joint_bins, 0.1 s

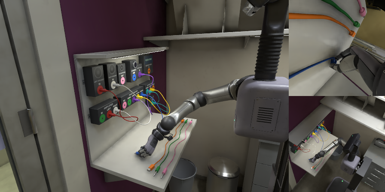R joints 63 30 90 101 33 40 141, 521 82 13, 81 1 -59, -22 93 -29, 0, tips 13 30 104, 14 48 105, 5 36 60, -9 34 53. Torso joints 800. Base. Camera 168 723 534, 42 -86 -30, -90 -43 -4

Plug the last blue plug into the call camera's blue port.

130 129 129 130 130 130 128 0 128 128 128 128 128 128 128 128 128 128 128 127 128 128 128 128
